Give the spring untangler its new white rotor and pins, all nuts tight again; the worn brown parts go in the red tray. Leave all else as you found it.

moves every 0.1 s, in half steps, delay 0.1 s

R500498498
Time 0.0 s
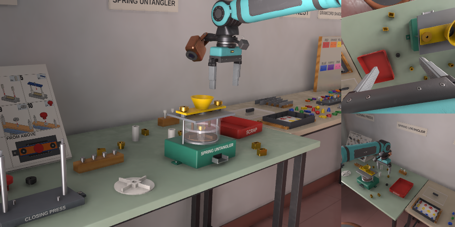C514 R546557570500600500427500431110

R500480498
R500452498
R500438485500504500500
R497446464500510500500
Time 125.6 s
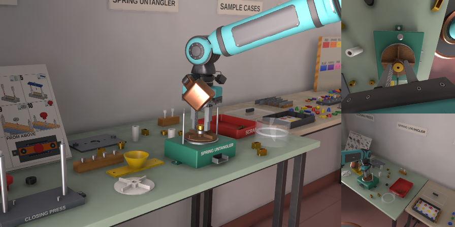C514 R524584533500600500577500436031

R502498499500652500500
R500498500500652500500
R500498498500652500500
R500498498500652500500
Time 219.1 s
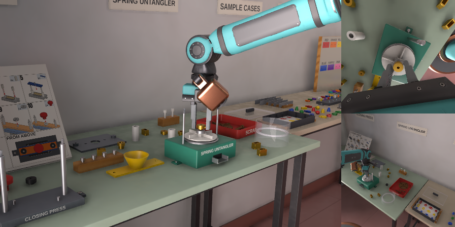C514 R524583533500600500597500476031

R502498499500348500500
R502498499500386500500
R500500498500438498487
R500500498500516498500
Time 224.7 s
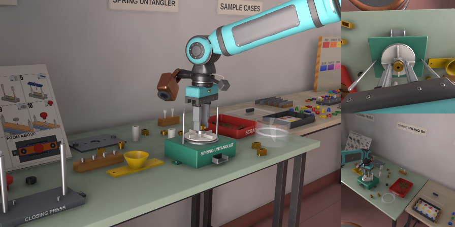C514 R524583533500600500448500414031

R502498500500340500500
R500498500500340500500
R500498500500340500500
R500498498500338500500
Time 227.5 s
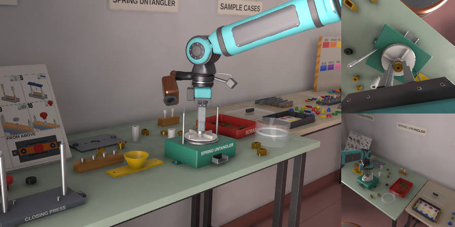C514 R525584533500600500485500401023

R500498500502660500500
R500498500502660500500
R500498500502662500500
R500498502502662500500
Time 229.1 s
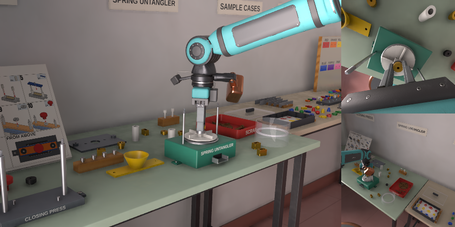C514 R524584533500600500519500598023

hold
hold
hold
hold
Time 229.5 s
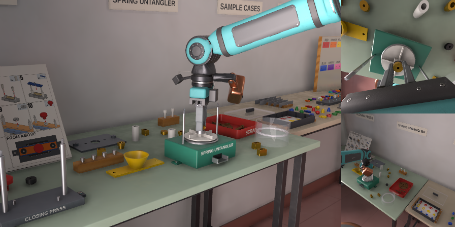C514 R524584533500600500532500595023

R502498500500454500510
R502498500500410500508
R502498500500372500500
R502496499500354500500
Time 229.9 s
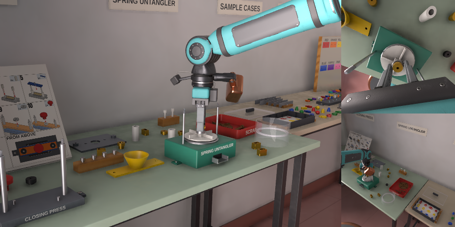C514 R524584533500600500517500598031

R502496499500348500500
R502498499500346500500
R500498498500346500500
R500498498500346502500
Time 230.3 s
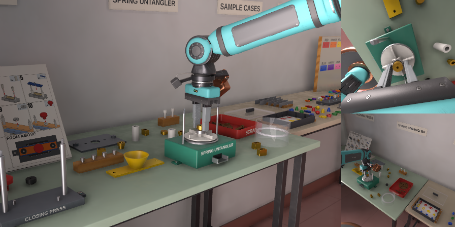C514 R525584533500600500437501577031

R500498498500346502500
R502498499500346502500
R502498499500346502500
R502498500500346502500
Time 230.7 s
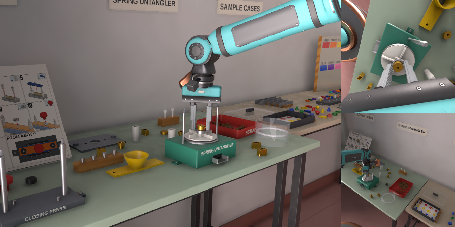C514 R524584533500600500400500508031

R502498500500346502500
R502498500500346500500
R502498499500346500500
R502498499500346500500
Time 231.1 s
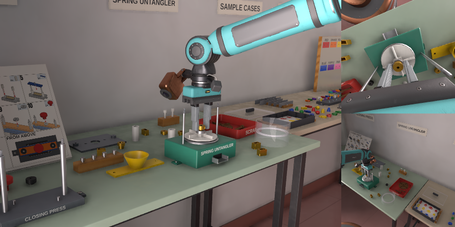C514 R524584533500600500424500434031

R502498499500346502500
R502496500500352502500
R502496500500390502500
R500496500500432500500
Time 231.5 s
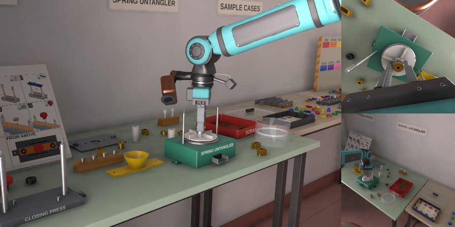C514 R525584533500600500493500400031

hold
hold
hold
R502498499500500500483
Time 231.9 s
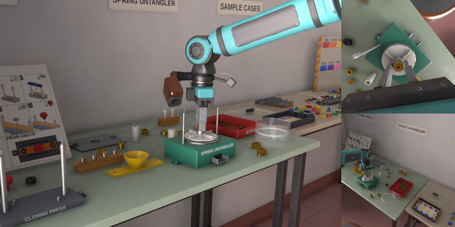C514 R524584533500600500513500401031

hold
hold
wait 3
R502498500500542500500
R502498500500584500500
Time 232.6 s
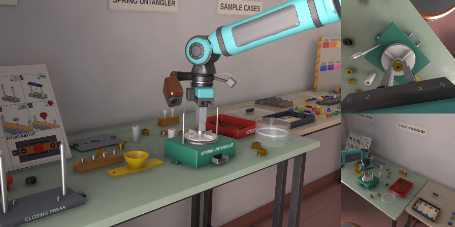C514 R524584533500600500513500401023

R502498500500620500500
R502498500500634500500
R502498500500640500500
R502498500500642500500
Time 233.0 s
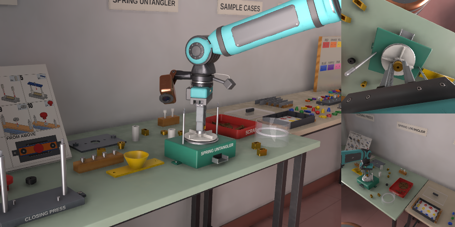C514 R524584533500600500474500403023

R502498500500644500500
R502498500500644500500
R502498499500644500500
R502498499500642500500
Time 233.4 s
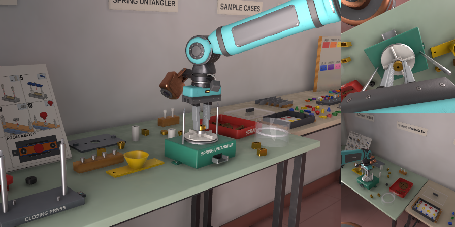C514 R524584533500600499411500454023

R502498499500642500500
R502498499500642500500
R500498500500644498500
R502498499500500500500
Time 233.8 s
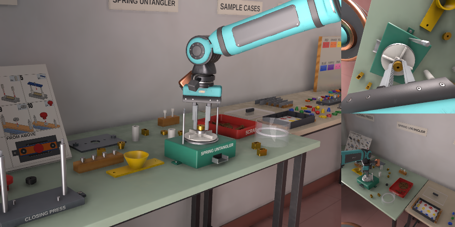C514 R525584533500600500403500525023

hold
hold
hold
hold
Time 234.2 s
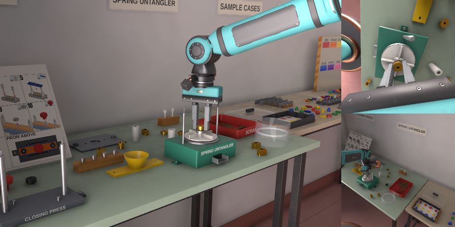C514 R525584533500600499406500534023

R502498499500498500500
R502498499500532500500
R502498499500570500500
R502498499500604500500
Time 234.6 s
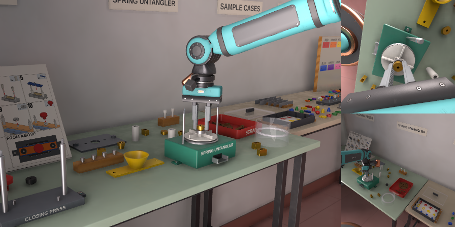C514 R525584533500600500404500528023

R502498500500622500500
R502498500500628500500
R502498500500624500500
R500498498498594500500
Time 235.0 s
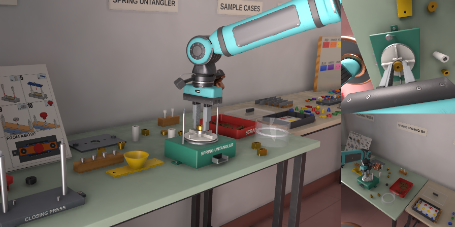C514 R525584533499600500433500575024

hold
hold
hold
R502498500
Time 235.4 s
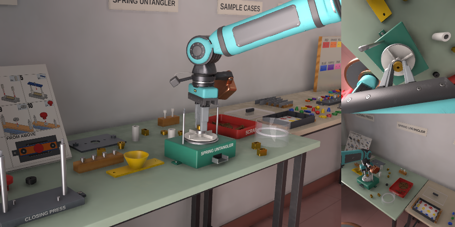C514 R525584533499600499467500594024

hold
hold
hold
R502498500500502500510
hold
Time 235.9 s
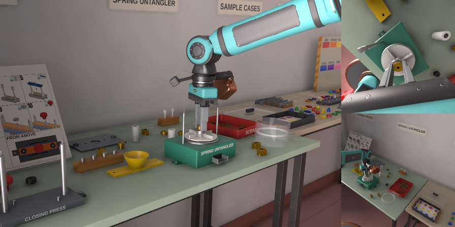C514 R525584533499600499468501595024

hold
hold
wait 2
R502472499
R504444501
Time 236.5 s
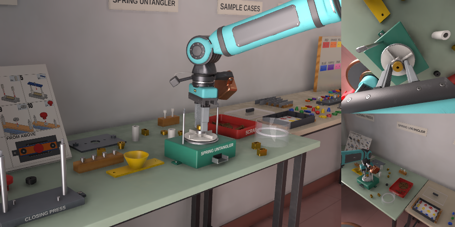C514 R525584533499600499469501595034

R513404507502506500500
R528380518502512499500
R554382539500518498500
R582398560500522500486
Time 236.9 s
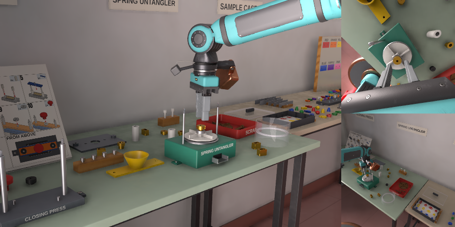C514 R525576534499600500470500595034

R608430579500526500500
R623458592500530500500
R630482597500532498500
R633494600500534498500
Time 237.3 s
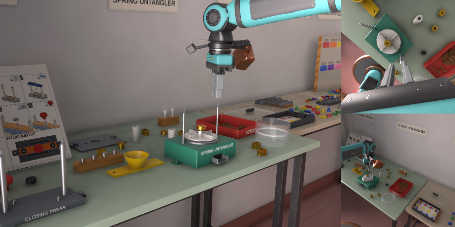C514 R539560544499600500483500599020

R633504600500536498500
R633508600502536499500
R634514598502536499500
R633520600502536499500
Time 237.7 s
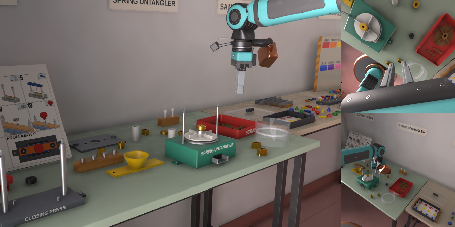C514 R558560559499600499501501600020

R634528598502534499500
R630538597500532498500
R623556592500530498500
R610572584500526498500
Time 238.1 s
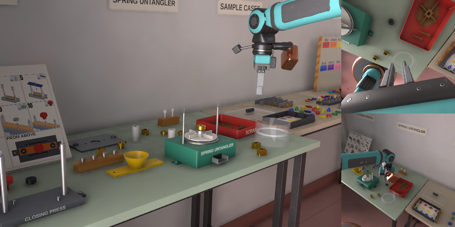C514 R578563574499600500518500598020

R585580563500520498500
R557578542503514497500
R532556521
hold
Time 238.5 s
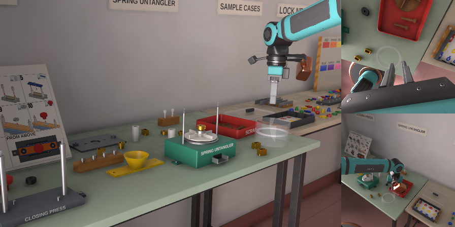C514 R592574585499600500530501595020

R506514501
R502504499500502500500
hold
hold
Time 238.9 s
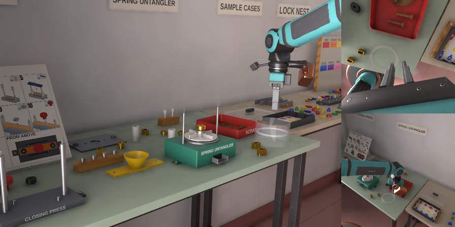C514 R594578586500600501532499595020

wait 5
R498498500
hold
hold
R499518498
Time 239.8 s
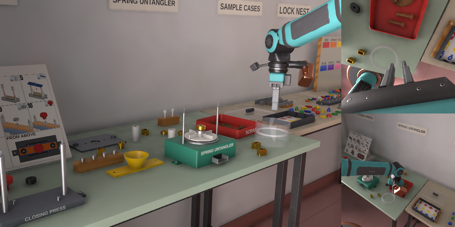C514 R594579586500600500532500595020

R499536498
R499554498
R500560498
R500554498
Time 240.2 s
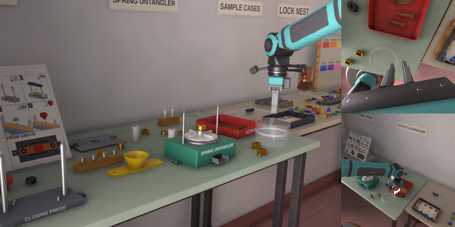C514 R593583586500600500532500595020

R500544498
R500530498
hold
hold
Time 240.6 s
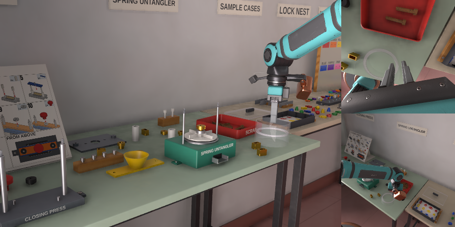C514 R593591586500600500532500595020

hold
hold
R500498498500500500480
hold
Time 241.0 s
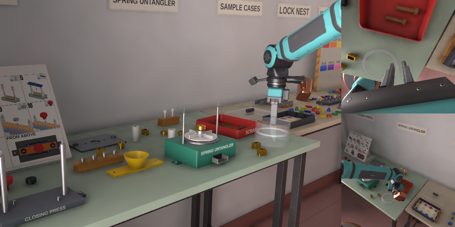C514 R593591586500600500532500595020

hold
hold
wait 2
R500486498
R500470498
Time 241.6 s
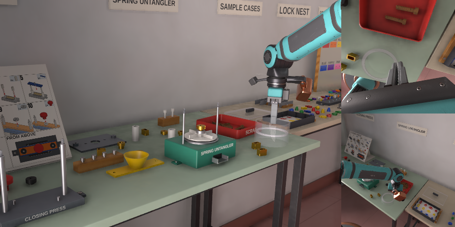C514 R593592586500600500532500595004

R499432498
R495398495
R486366490
R478352482
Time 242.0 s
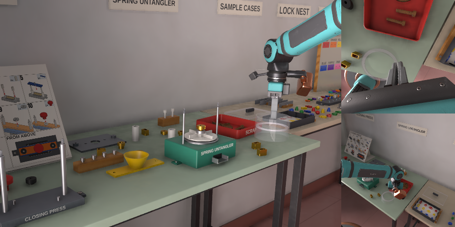C514 R593585586500600500532500595004

R460348471
R444356461
R421374447
R403398436500496502500
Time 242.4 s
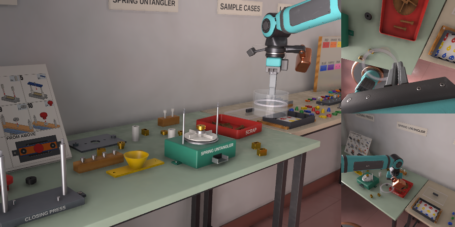C514 R588563583500600501532499595004

R385428425500484502500
R373454418500466502500
R365476414498446501500
R363488413498430501500
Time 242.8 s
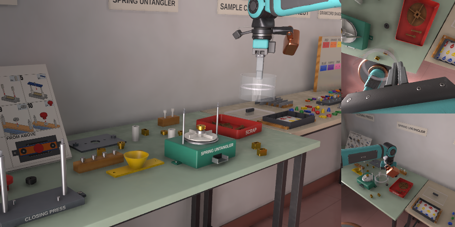C514 R573550573501600501527499596004

R362496411498414501500
R362498411498404501500
R362500409500396502500
R362500411500392502500
